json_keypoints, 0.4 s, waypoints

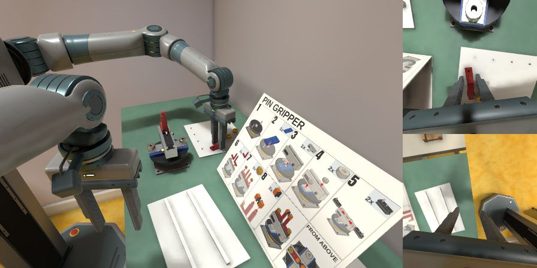R 486 -218 148, 0 1 -100, -100 -5 0, 64. L 702 217 23, 0 0 -100, -57 82 0, 36. Base. Camera 666 -472 519, -4 84 -55, 100 2 -3
{"right": {"points": [485.7, -218.9, 268.4, 527.5, -216.0, 148.3, 443.7, -220.5, 148.4]}, "left": {"points": [702.2, 217.0, 143.5, 685.7, 240.3, 23.6, 717.8, 194.0, 23.4]}, "base": [0.0, 0.0, 0.000]}

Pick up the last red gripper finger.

{"right": {"points": [485.6, -219.0, 268.3, 527.4, -216.0, 148.3, 443.7, -220.5, 148.3]}, "left": {"points": [702.1, 216.8, 140.4, 685.7, 240.1, 20.5, 717.8, 193.8, 20.3]}, "base": [0.0, -0.1, 0.000]}
